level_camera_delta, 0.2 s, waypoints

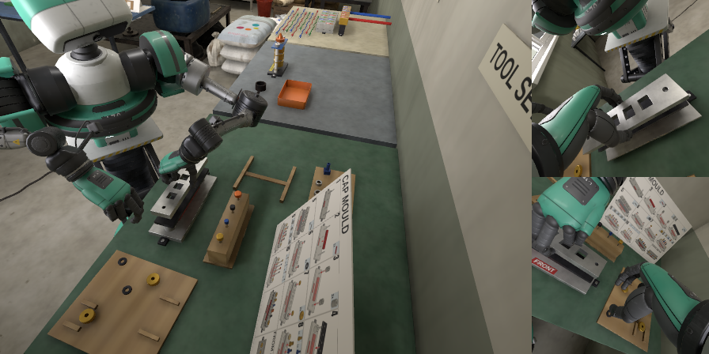R -314 562 441, -2 100 -3, 96 1 -27, 39, tips 15 20 124, 24 73 125, 6 73 125, -10 40 66, -22 39 60. L -215 600 589, 2 100 -1, 97 -2 -26, 50, tips 15 -16 125, 23 -80 125, 7 -81 126, -10 -43 56, -22 -41 51. Base. Camera 702, 3 70 72, 100 -4 0

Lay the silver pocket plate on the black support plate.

R500499501500500500501t500500500m500500500r500500499l501500499 L499497501500500500486t503463489i498520496m499519494r500500500l501501501 B500500500
